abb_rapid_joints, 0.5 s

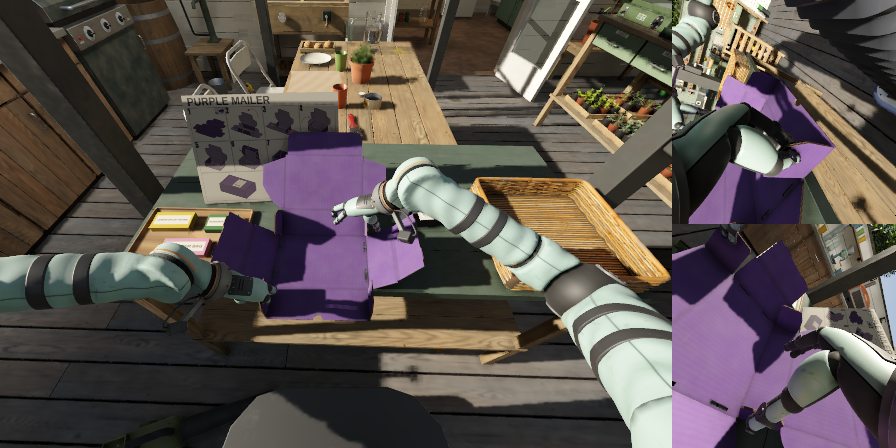R joints 52 37 -42 103 81 -78 1, 502 -48 117, 24 -3 -97, 24 97 3, 81, tips 13 -11 103, 18 89 104, 3 90 105. L joints 56 76 -78 132 71 -36 -10, 347 156 59, 25 0 -97, -1 100 0, 0, tips 14 -32 104, 19 -41 105, 3 -42 105. Torso joints 257. Base. Head 0 45. Camera 130 0 578, 63 0 -78, 0 -100 0
T_ROB_R: MoveAbsJ [51.6,37.1,-41.8,103.4,81.4,-77.7,0.8], vmax, fine, tool0;
T_ROB_R: g_MoveTo 80.6;
T_ROB_R: Set_thumb [12.9,-10.7,103.1];
T_ROB_R: Set_index [18.2,88.8,104.4];
T_ROB_R: Set_middle [3.3,89.6,105.0];
T_ROB_L: MoveAbsJ [56.2,75.9,-78.4,132.2,71.5,-35.7,-10.4], vmax, fine, tool0;
T_ROB_L: g_MoveTo 0.0;
T_ROB_L: Set_thumb [13.7,-31.9,103.8];
T_ROB_L: Set_index [19.0,-41.3,104.5];
T_ROB_L: Set_middle [3.0,-41.7,104.7];
Set_torso [256.7];
Set_base [0.0,0.0,0.0];
Set_head [-0.1,44.7];

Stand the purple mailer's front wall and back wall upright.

T_ROB_R: MoveAbsJ [50.7,32.4,-45.1,105.4,73.5,-82.5,29.5], vmax, fine, tool0;
T_ROB_R: Set_thumb [13.0,-10.9,103.1];
T_ROB_R: Set_index [18.1,88.8,104.6];
T_ROB_R: Set_middle [3.4,89.2,105.2];
T_ROB_L: MoveAbsJ [56.1,75.8,-78.4,131.9,71.4,-35.6,-10.4], vmax, fine, tool0;
T_ROB_L: Set_thumb [18.0,-59.3,89.6];
T_ROB_L: Set_index [15.7,-27.6,97.4];
T_ROB_L: Set_middle [5.0,-27.9,95.9];
Set_base [0.0,-0.1,0.0];
Set_head [0.1,44.6];
